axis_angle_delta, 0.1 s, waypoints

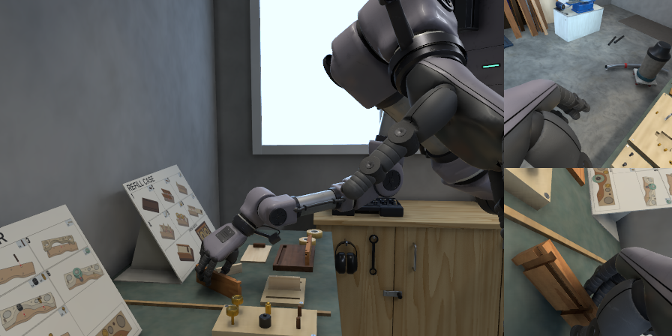R 530 -330 33, 16 -40 -90, 93 37 0, 29, tips 15 25 124, 22 69 126, 5 69 125, -11 40 66, -27 38 59. L 572 420 366, 63 13 -77, 49 -84 25, 96, tips 15 12 123, 26 -105 124, 5 -106 125, -16 -106 122, -40 -102 103. Base. Camera 793 647 439, -35 -93 -13, -93 36 -2

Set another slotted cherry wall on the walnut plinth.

right position: 0.0 0.0 0.0; gripper: 2.5; thumb: 0.0 0.4 0.0; index: 0.0 -0.4 0.0; middle: 0.0 -0.4 0.0; ring: 0.0 0.0 0.0; little: 0.0 0.0 -0.1
left position: 0.0 0.0 0.0
base: 0.0 0.0 0.0
